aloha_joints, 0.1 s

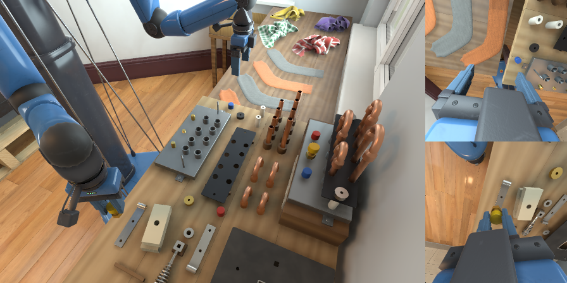R joints 21 -1 111 -1 -110 -142, 398 -344 107, 0 -1 -100, 87 50 -1, 27. L joints 10 11 104 0 -114 -10, 483 287 142, 0 0 -100, 0 -100 0, 94. Torso joints 793. Base. Camera 736 -473 628, -30 59 -75, 91 42 -3
[0.174, 0.190, 1.807, -0.001, -1.998, -0.174, 1.00, 0.375, -0.015, 1.944, -0.013, -1.925, -2.471, 0.28, 0.793, 0.000, 0.000, 0.000]

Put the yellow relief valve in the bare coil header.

[0.175, 0.190, 1.807, 0.000, -1.997, -0.175, 1.00, 0.231, -0.061, 1.990, 0.000, -1.928, -2.532, 0.00, 0.793, 0.000, 0.000, 0.000]
